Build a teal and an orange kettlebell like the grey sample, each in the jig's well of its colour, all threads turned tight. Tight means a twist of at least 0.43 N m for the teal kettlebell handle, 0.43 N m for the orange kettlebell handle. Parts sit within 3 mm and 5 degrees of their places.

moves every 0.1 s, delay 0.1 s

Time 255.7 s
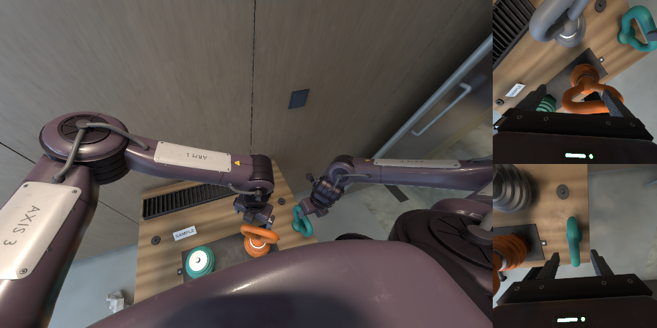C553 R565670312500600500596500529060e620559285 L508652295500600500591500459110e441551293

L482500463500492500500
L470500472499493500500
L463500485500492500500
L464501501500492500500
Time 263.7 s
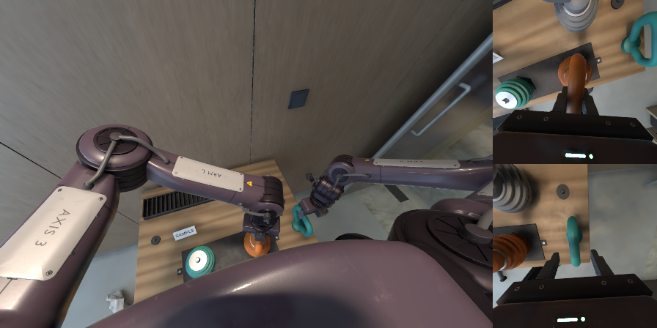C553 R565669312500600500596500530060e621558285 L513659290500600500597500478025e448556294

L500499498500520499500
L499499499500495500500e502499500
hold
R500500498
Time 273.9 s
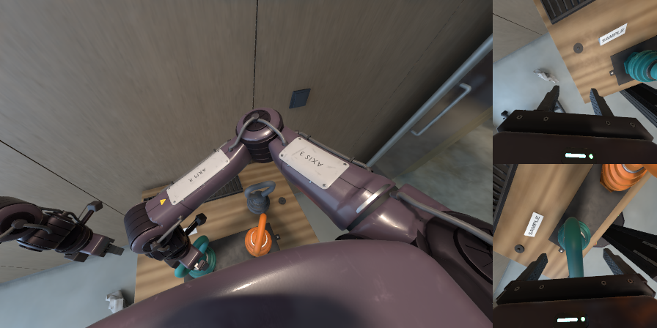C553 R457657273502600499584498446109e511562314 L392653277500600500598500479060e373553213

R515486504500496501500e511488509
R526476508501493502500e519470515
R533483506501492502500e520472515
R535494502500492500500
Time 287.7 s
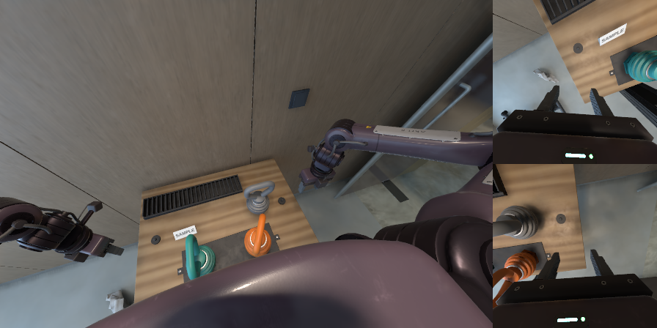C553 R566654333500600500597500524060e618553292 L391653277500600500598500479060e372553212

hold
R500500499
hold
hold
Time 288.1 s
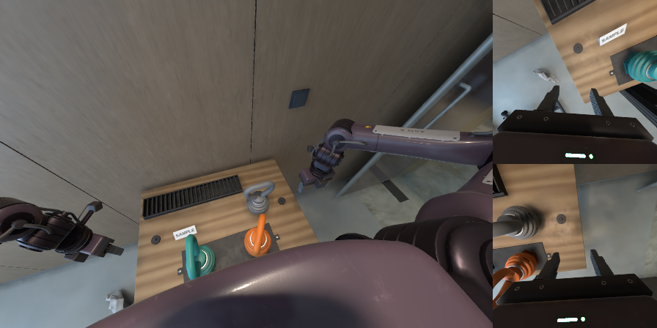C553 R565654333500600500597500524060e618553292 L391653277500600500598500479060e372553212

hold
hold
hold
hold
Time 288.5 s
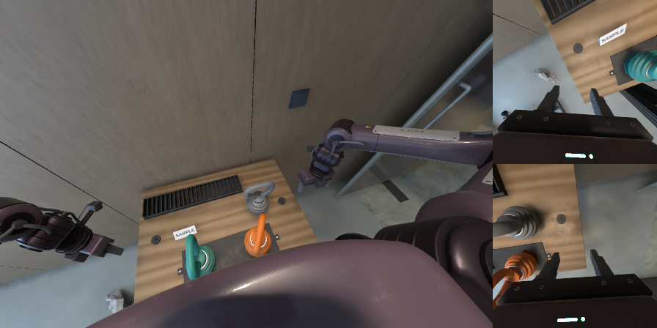C553 R565654333500600500597500524060e618553292 L391653277500600500598500479060e372553212

hold
hold
hold
hold
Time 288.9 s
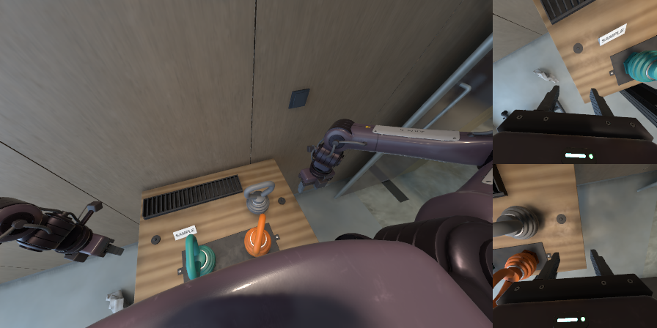C553 R565654333500600500597500524060e618553292 L391653277500600500598500479060e372553212

done
